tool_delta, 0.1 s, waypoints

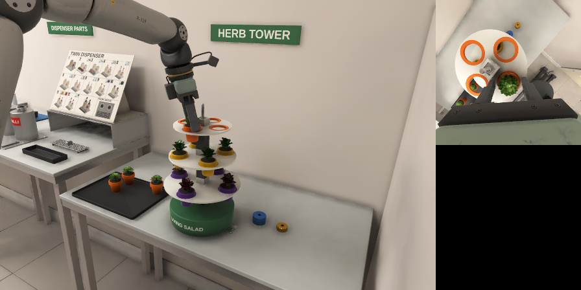R -62 231 775, 21 98 5, 27 -1 -96, 58. Base. Camera 560, 1 35 94, 100 -2 0

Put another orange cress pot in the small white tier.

R499498458 B500500500
